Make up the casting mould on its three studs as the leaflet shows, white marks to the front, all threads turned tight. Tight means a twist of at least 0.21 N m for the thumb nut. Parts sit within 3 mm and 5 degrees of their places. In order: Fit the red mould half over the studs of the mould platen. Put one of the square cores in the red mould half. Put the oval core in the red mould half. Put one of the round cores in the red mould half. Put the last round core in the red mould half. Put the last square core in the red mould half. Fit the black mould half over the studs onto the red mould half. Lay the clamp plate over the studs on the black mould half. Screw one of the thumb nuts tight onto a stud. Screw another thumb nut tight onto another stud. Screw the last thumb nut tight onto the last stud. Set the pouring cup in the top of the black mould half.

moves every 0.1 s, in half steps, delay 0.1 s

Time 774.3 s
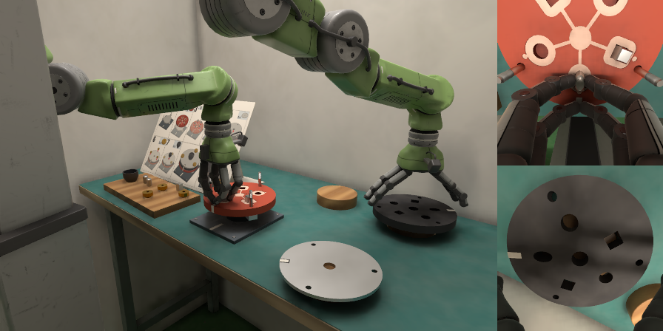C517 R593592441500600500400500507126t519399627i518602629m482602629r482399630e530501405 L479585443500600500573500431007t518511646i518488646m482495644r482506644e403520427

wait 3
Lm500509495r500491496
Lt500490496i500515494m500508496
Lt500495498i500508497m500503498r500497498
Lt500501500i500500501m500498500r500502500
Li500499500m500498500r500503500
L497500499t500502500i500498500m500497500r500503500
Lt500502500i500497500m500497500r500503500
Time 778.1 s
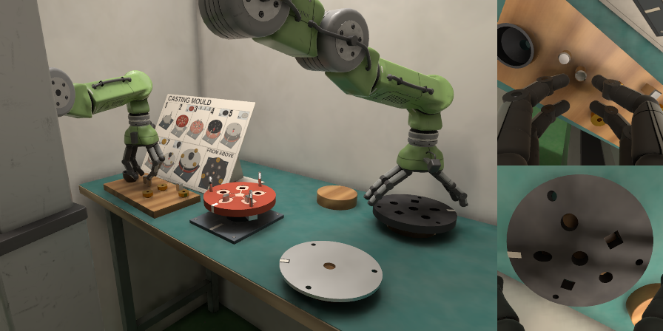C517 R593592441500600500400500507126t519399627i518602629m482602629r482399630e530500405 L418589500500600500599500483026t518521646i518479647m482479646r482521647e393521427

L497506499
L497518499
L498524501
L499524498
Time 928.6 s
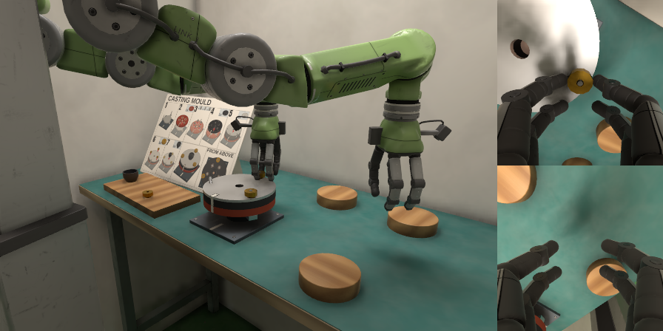C517 R564571406500600500503500400049t518467647i518533646m482533647r482468647e492510379 L507579468500600500529500596027t518521647i518478647m482480647r482521647e435509441

Lt500488494i500518492m500514493r500486494
Lt500478489i500533483m500525486r500475486
L497498499500504500500t500472486i500539478m500530482r500470482
L497496497500514500500t500475488i500534482m500517490r500483490
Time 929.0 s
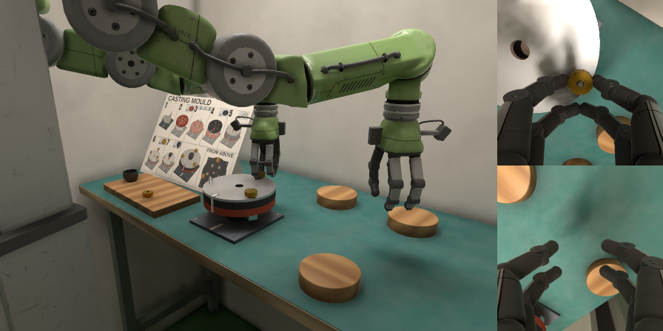C517 R564571406500600500503500400049t518467647i518533646m482533647r482468647e491510379 L507579468500600500529500596023t519519646i518480646m482495640r482506641e435509441

L498496494500524500500t500471486i500539479m500521488r500479488
L498496494500528500500r500478488
L500496492500528500500
L500496492499528498500i500538479m500521487r500478487
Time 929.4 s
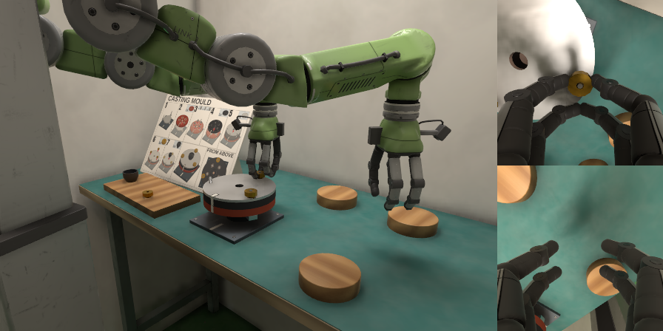C517 R564571406500600500503500400049t518467647i518533646m482533647r482468647e492510379 L506579467499600500545500589021t520518646i518482646m482495641r482505641e434509441

L500496492499526498500
L500496494500520500500
L500498494500514500500
L498498494500512500500
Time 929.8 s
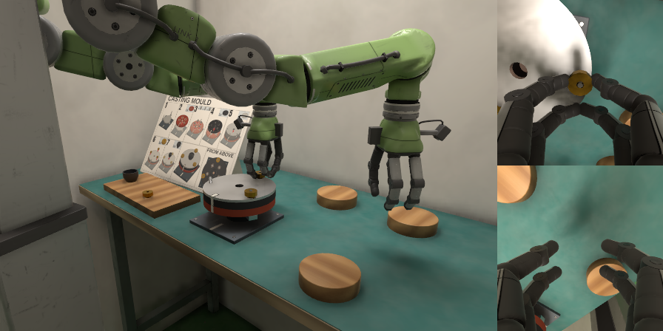C517 R564571406500600500503500400049t518467647i518533646m482533647r482468647e491510379 L506579467500600500559500581021t520518646i518481646m482495641r482505641e434510440

L497498497500510500500
L497498497500510500500
L497498497500510500500
hold
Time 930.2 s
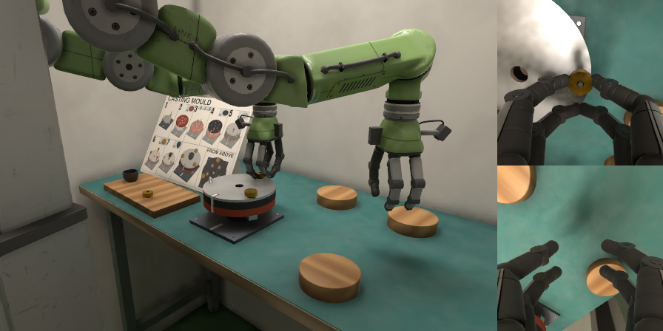C517 R564571406500600500503500400049t518467647i518533646m482533647r482468647e492510379 L506579466500600500564500577021t520518646i518481646m482495641r482505641e434510440

hold
Li501538479m500522487
Li501538479
Li502538479
Lt498471486i502538479
Li502538479
Lt499483493i501523490m500513493r500487493
Lt501498500i500503500m500501500r500499500
Lt501501500i500499500m500499500r500501500
L497498497t500501500i500499500m500499500r500501500
Lt500501499i500499499m500499499r500501499
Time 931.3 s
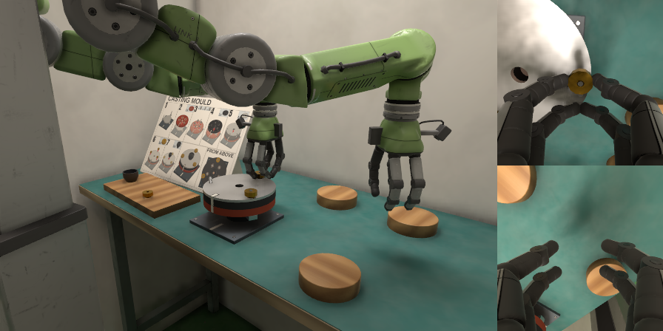C517 R564571406500600500503500400049t518467647i518533646m482533647r482468647e492510379 L506579466500600500565500576025t520520647i518480647m482494642r482507642e434510440

Lt500502500i500498500m500498500r500502500
Lt499507499i500492500m500487502r500513502
Lt499510500m500482504r500517504
Lt499506500m500483504r500516504
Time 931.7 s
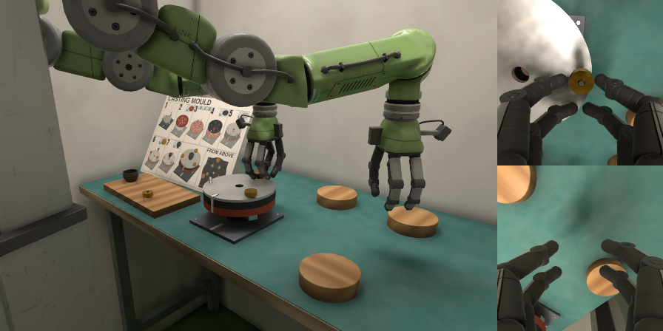C517 R564571406500600500503500400049t518467647i518533646m482533647r482468647e492510379 L506579466499600500566501575035t519526646i518475646m482487643r482514643e434510440

L498498501t499501500m500489503r500510502
L494486502501496497500r500506501
L484464503501490497500t500499500m500497501
L457456509500470500500
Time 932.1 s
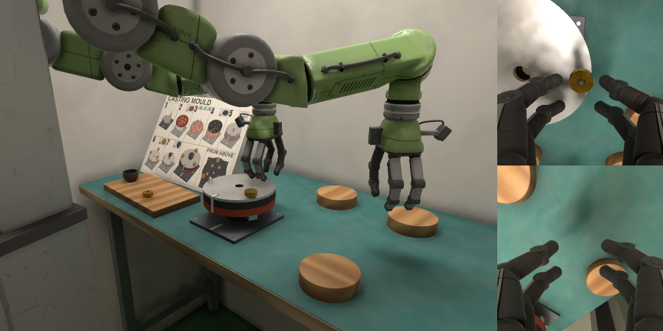C517 R564571406500600500503500400049t518467647i518533646m482533647r482468647e492510379 L506577466500600500564500577042t518529646i518472646m482473646r482527646e433510440

L412474521498438501500
L378496532498412501500m500499500
L364508534501402502500
L362516535501400502500
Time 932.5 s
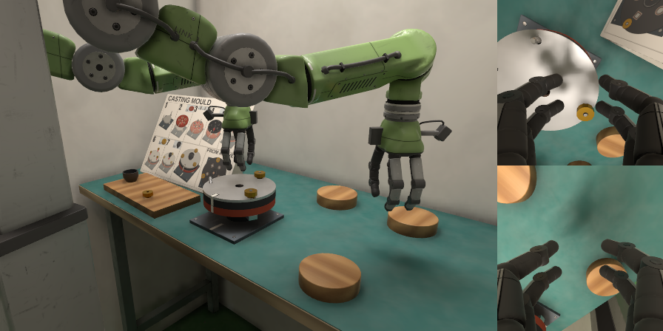C517 R564571406500600500503500400049t518467647i518533646m482533647r482468647e492510379 L486572471501600500520500598042t519529646i518471646m482472647r482528646e419510438

L364526534499400503500
L368532535499402503500
L372534534501402502500
L381534529501410502500
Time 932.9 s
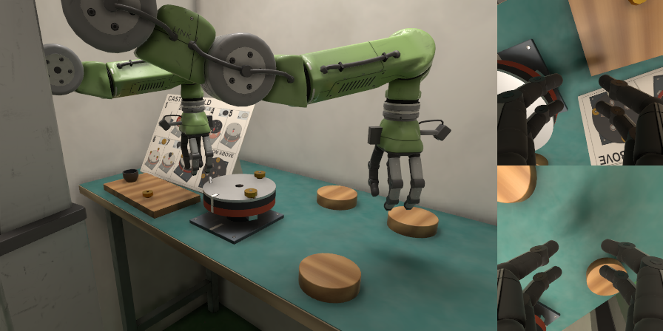C517 R564571406500600500503500400049t518467647i518533646m482533647r482468647e492510379 L458578479501600500449501586042t519529646i518471646m482471647r482528646e400511431

L396530524501424502500
L414524520501438502500
L431518515501452502500
L445516513501462502500
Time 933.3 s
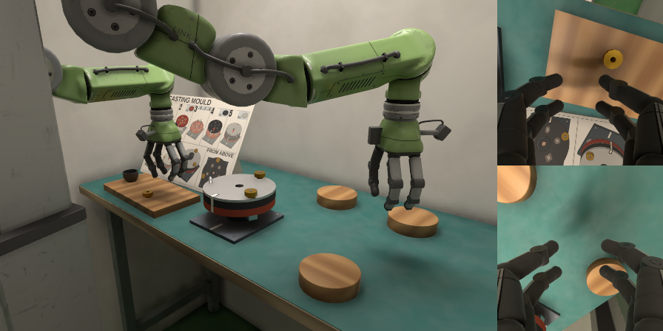C517 R564571406500600500503500400049t518467647i518533646m482533647r482468647e492510379 L437584484501600499412501548042t519529646i518471646m482471647r482528646e391511424

L457512511503468501500
L464510507501474502500
L468508506500478500500
L472514505500480500500
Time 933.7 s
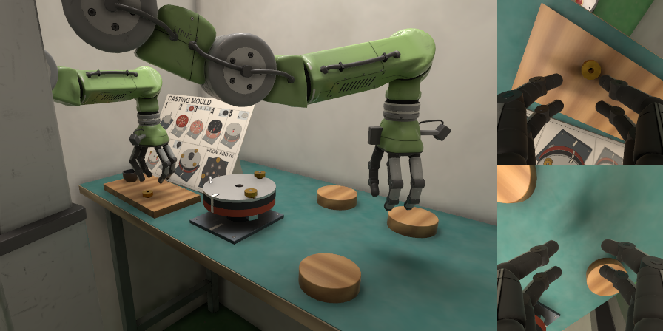C517 R564571406500600500503500400049t518467647i518533646m482533647r482468647e492510379 L428587486500600499404500526042t519529646i518471646m482471647r482528646e390511421

L478526505500486500500
L486526502502492499500
L494514500
Le497522499
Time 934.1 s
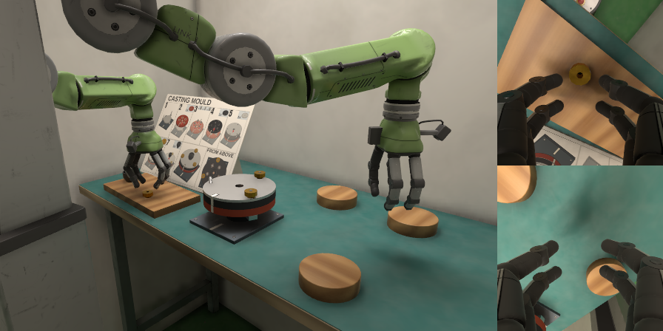C517 R564571406500600500503500400049t518467647i518533646m482533647r482468647e492510379 L425591487501600500401501517042t519529646i518471646m482471647r482528646e390512420

L499500498501500502500
hold
hold
Re500490500 L498510501e503494503
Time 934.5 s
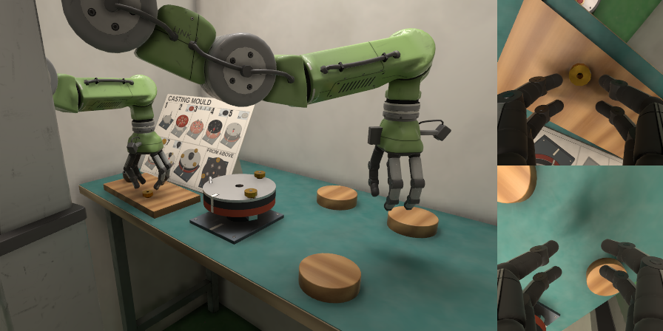C517 R564571406500600500503500400049t518467647i518533646m482533647r482468647e492510379 L425591487500600500401500517042t519529646i518471646m482471647r482528646e390514420

L498522501
L498524501
L497522497
L497512499
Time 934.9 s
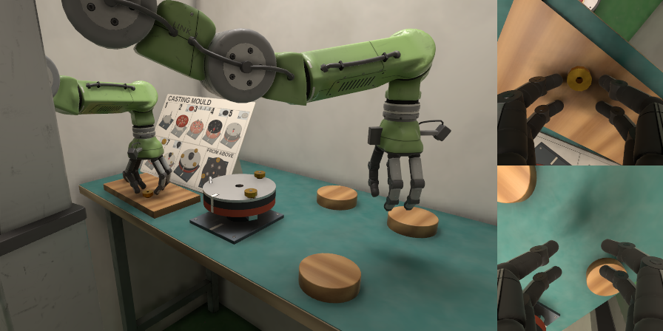C517 R564571406500600500503500400049t518467647i518533646m482533647r482468647e492509379 L425596487500600500401500517042t519529646i518471646m482471647r482528646e390514421

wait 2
L499498498
Lt500498500i500502500m500503500r500498500
Lt500492500i500508500m500508500r500492500
Lt500489500i500512500m500512500r500489500
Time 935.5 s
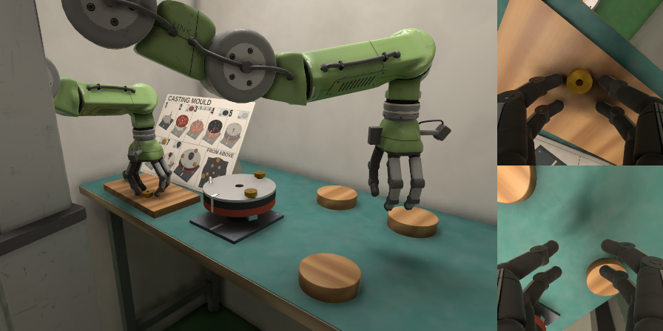C517 R564571406500600500503500400049t518467647i518533646m482533647r482468647e492509379 L425597487500600500401500517041t519529646i518472646m482472647r482528646e390514421

Lt500499500i500502500m500503500r500498500
Lt500495499i500508498m500509498r500492498
Lt500490496i500515494m500514494r500486495
L498496501t500485495i500521492m500520492r500480493
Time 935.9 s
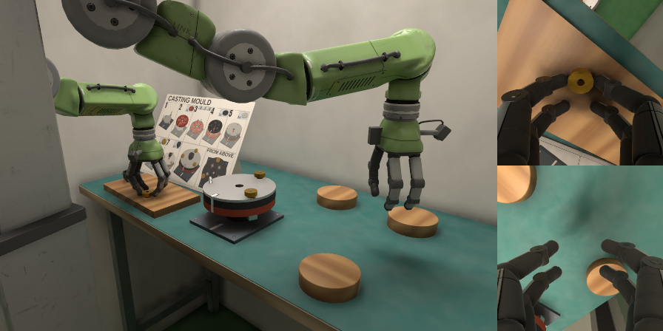C517 R564571406500600500503500400049t518467647i518533646m482533647r482468647e492509379 L425597487500600500401500517027t519522646i518479646m482480646r482521646e390514421

L498478501i500519493m500514494r500486495
L501458497500496500500t500486495i500519493
L510450491499484498500m500505498
L518452484499470498500e494486495
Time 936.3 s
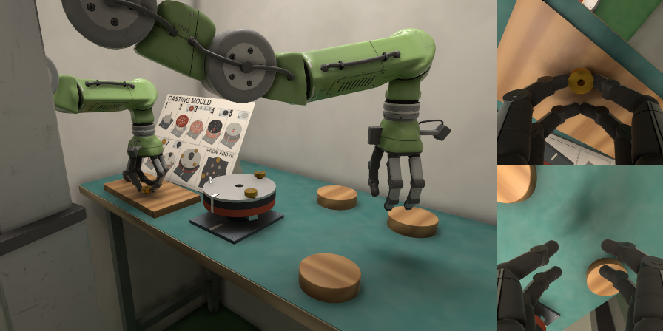C517 R564571406500600500503500400049t518467647i518533646m482533647r482468647e492509379 L425592487500600500401500516023t519520646i518481646m482494641r482507642e390513420

Re500498500 L529464478500452500500e495496497
L540478473498436501500
L546484467498424501500
L552482465500416500500
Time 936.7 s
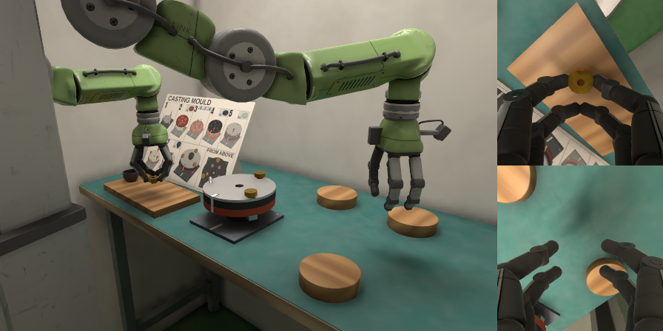C517 R564571406500600500503500400049t518467647i518533646m482533647r482468647e492509379 L431585483500600500402500482023t519520646i518481646m482494641r482507642e389510419

L557480461499408498500
L562476458499402498500
L564476455499398498500
L564476455499398498500
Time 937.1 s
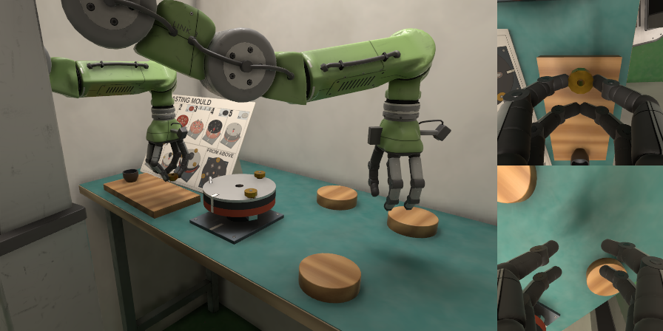C517 R564571406500600500503500400049t518467647i518533646m482533647r482468647e492509379 L444580475500600500434500425023t519520646i518481646m482494641r482507642e389506422

L562476458499398498500
L562476458499398498500
L560478458497402499500
L556480459497408499500
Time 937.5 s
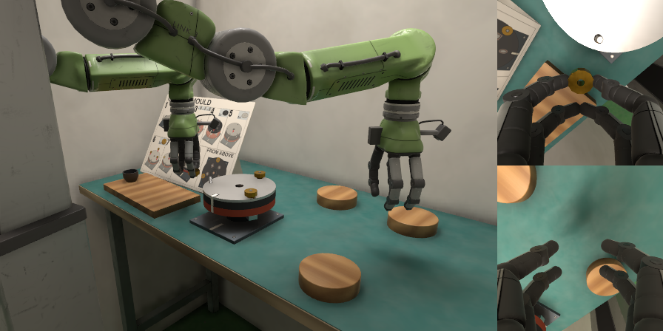C517 R564571406500600500503500400049t518467647i518533646m482533647r482468647e492509379 L458576465500600501504501400023t519520646i518481646m482494641r482507642e392504425

L543492470499430498500
L526502482500454500500
L510504491500478500500
L501500496499494498500
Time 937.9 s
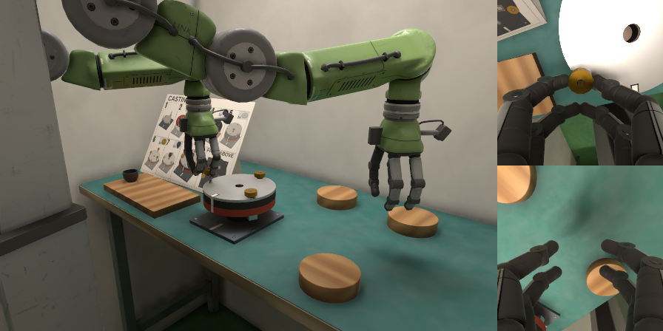C517 R564571406500600500503500400049t518467647i518533646m482533647r482468647e492509379 L467574459499600500554500416023t519520646i518481646m482494641r482507642e397504427

hold
hold
Re500498500 L499500498500480500500e500514500
L503502495500460500500
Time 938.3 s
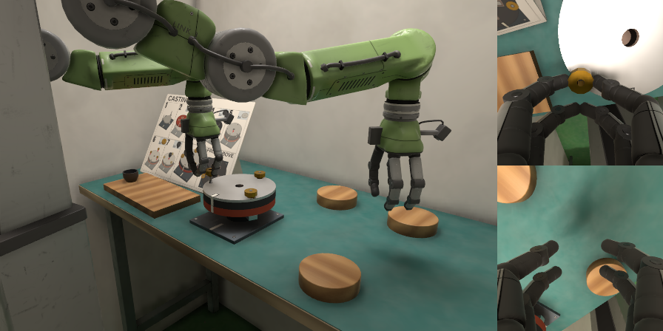C517 R564571406500600500503500400049t518467647i518533646m482533647r482468647e492509379 L468574458500600500556500417023t519520646i518481646m482494641r482507642e397504427

L503506495500460500500
L501510497500472500500
L499516498500486500500
L497518499
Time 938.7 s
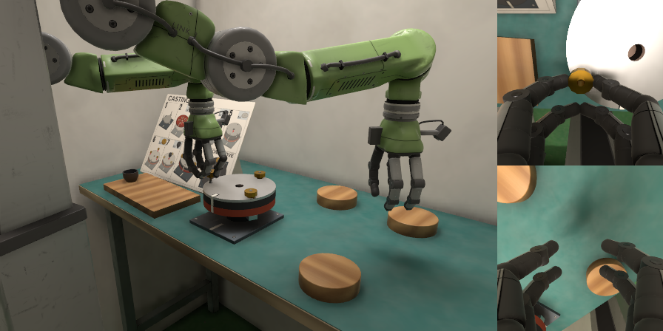C517 R564571406500600500503500400049t518467647i518533646m482533647r482468647e492508379 L469576458500600500576500434023t519520646i518481646m482494641r482507642e398506428

L497510499
hold
L498502501
hold
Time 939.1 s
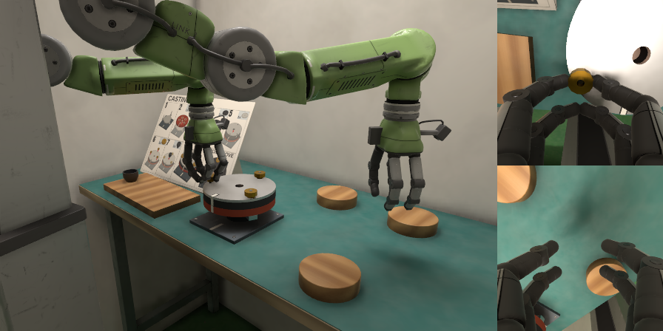C517 R564571406500600500503500400049t518467647i518533646m482533647r482468647e492508379 L469578457500600500577500436023t519520646i518481646m482494641r482507642e398506428

Lt500483494i500523491m500509496r500491496
L498502501500504500500t500475489i500535483m500520489r500480489
Re500498500 L496502501500514500500t500473487i500537480m500522487r500477486e498514501
L494502506500548500500t500472487i500539479m500523487r500477486
L491502511500584500500r500477486
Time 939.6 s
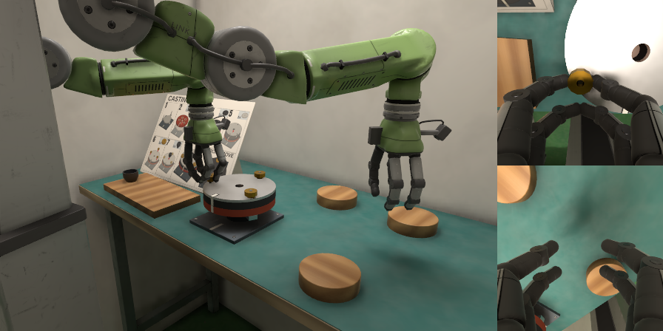C517 R564571406500600500503500400049t518467647i518533646m482533647r482468647e492508379 L468578458500600500571500429021t519518646i518481646m482496641r482506641e398508428

L490502514500606500500m500523486
L493502517500616500500
L497502518501622502500
L501500516501622502500
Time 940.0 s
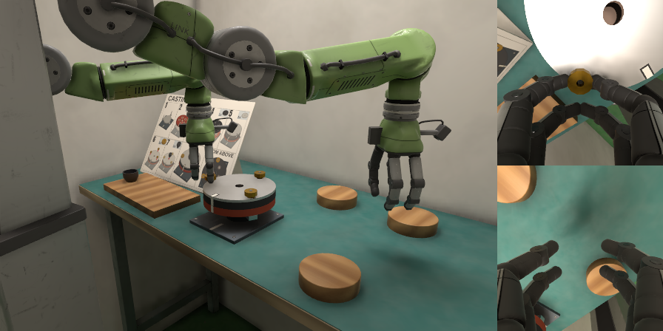C517 R564571406500600500503500400049t518467647i518533646m482533647r482468647e492508379 L467578461500600500500500400021t519518646i518481646m482496641r482506641e397511428

L505502517500622500500
L509502514500622500500
L512502511500622500500
L513502508500620500500
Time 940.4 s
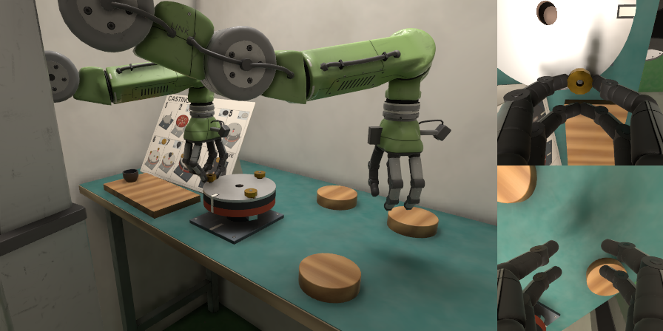C517 R564571406500600500503500400049t518467647i518533646m482533647r482468647e492508379 L469578464500600500421500439021t519518646i518481646m482496641r482506641e400514429

L514502504500620500500
L515502500500620500500
L515502495500622500500
L514502491502620499500
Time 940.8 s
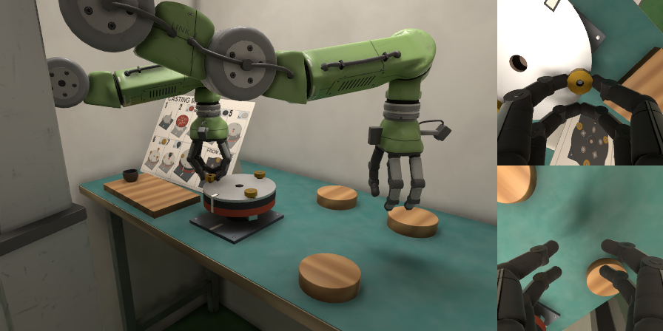C517 R564571406500600500503500400049t518467647i518533646m482533647r482468647e492508379 L472578465500600499403500523021t519518646i518481646m482496641r482506641e403517431

L511502488502622499500
L508502485500620500500
L505502484500620500500
L500502481500622500500
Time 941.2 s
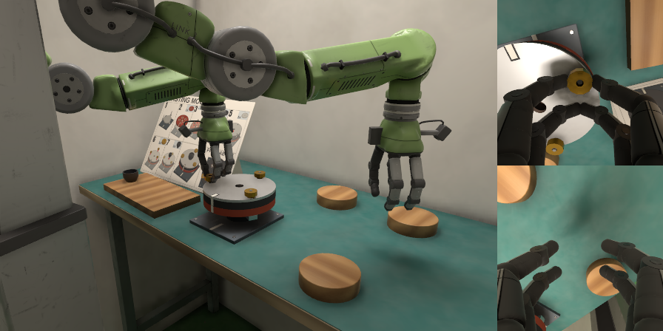C517 R564571406500600500503500400049t518467647i518533646m482533647r482468647e492508379 L476578463500600500457500590021t519518646i518481646m482496641r482506641e405520431

L496502480500622500500
L492502482500620500500
L488502483500620500500
L485502486500620500500
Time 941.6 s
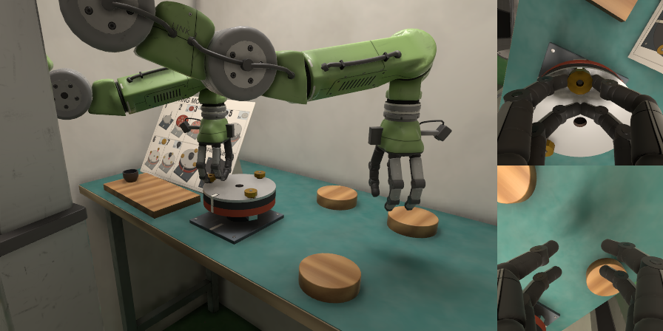C517 R564571406500600500503500400049t518467647i518533646m482533647r482468647e492508379 L476578459500600500544500590021t519518646i518481646m482496641r482506641e404522430

L482502489500620500500
L481502491500620500500
L477502494500622500500
L479502500500612500500
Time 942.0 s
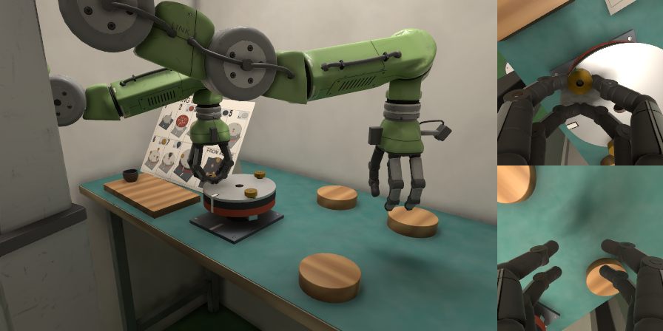C517 R564571406500600500503500400049t518467647i518533646m482533647r482468647e492508379 L473578456500600500598500522021t519518646i518481646m482496641r482506641e402525429

L486502502500572500500
hold
hold
Lt500474487m500522486
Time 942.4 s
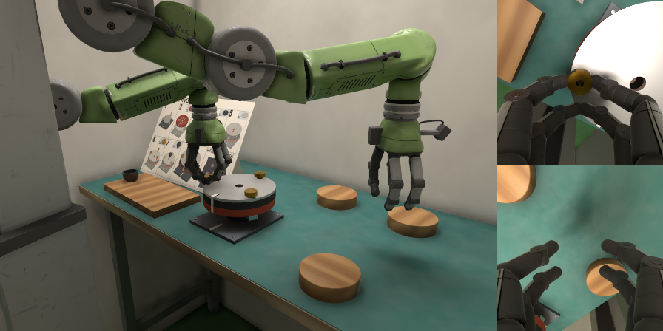C517 R564571406500600500503500400049t518467647i518533646m482533647r482468647e492508379 L471578456500600500598500479021t519518646i518481646m482496641r482506641e400527428

L498500501500500500500
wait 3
L498500501500496500500t500477490i500534483m500519489r500480489
L498502501500488500500t500490497i500515495m500508496r500491496
L500502500500476500500t500501500i500500501m500499500r500501500
L503502501500460500500i500499500m500498500r500502500
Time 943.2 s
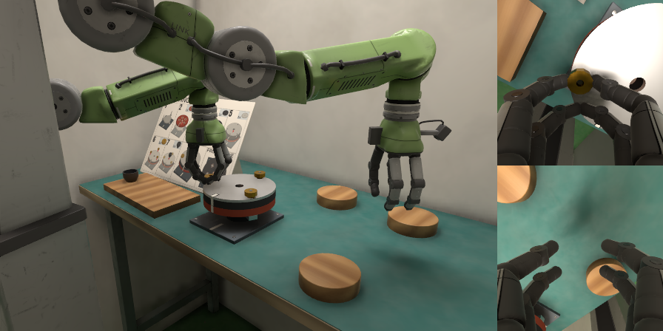C517 R564571406500600500503500400049t518467647i518533646m482533647r482468647e492508379 L471578456500600500598500482022t519519646i518481646m482496641r482506642e400527428

L509502501498426501500t500501500i500499500m500498500r500503500
L514502504498396501500t500501500i500498500m500498500
L513500507500382500500t500503499i500496499m500495500r500505500
L511498509502380499500t500506500i500494500m500486503r500512503
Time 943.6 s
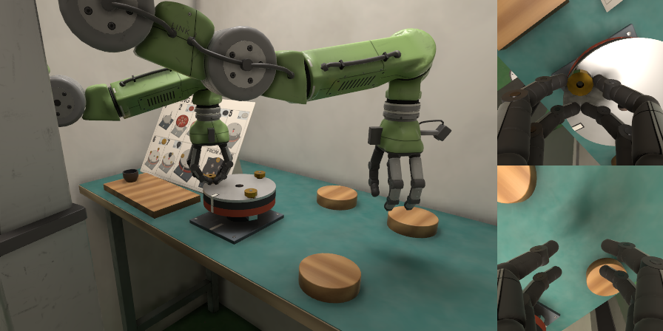C517 R564571406500600500503500400049t518467647i518533646m482533647r482468647e492508379 L473579457500600500594500533028t519521647i518478647m482493642r482509642e402525429

L509498510500380500500t500504500i500496500m500485504r500513504
L506498513500382500500i500499501m500488504r500511504
L503498516500382500500i500501500m500493502r500507502
L499500517500380500500i500501500m500496501
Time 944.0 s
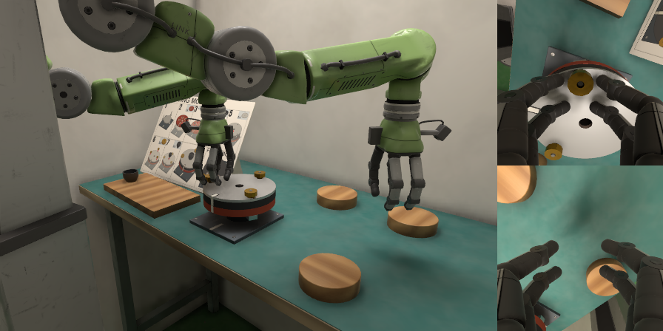C517 R564571406500600500503500400049t518467647i518533646m482533647r482468647e492508379 L475579459500600500543500590037t519526646i518473646m482480645r482520645e405522430

L495500518502380499500
L490498516502380499500
L485498513500380500500r500501500
L484498509500382500500m500499500
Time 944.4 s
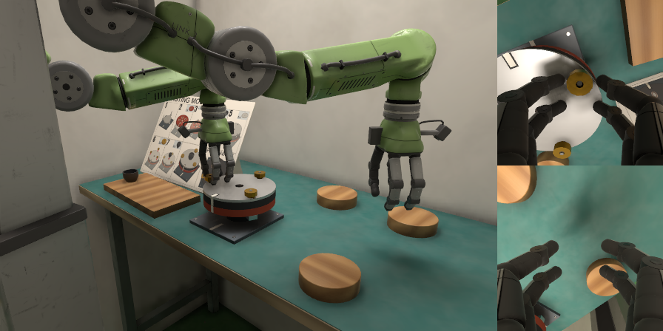C517 R564571406500600500503500400049t518467647i518533646m482533647r482468647e492508379 L475579463500600500456500590036t519526646i518474647m482475646r482525646e405518431

L483500507500380500500e491492497
L483498505502380499500
L481500500500382500500
L480500496500380500500
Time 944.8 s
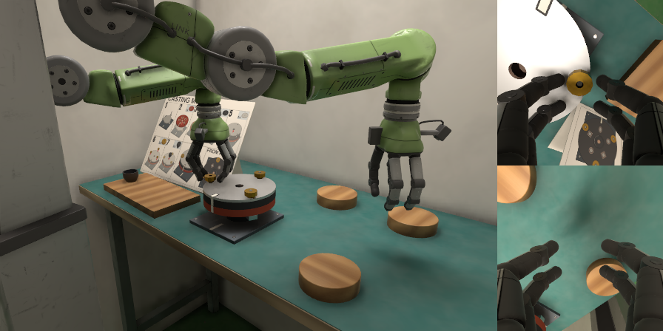C517 R564571406500600500503500400049t518467647i518533646m482533647r482468647e492508379 L472579465500600500401500511036t519526646i518474647m482474646r482526647e403515430

L481498493500380500500
L484498488500380500500e485490492
L487500485500380500500
L491500484502380499500
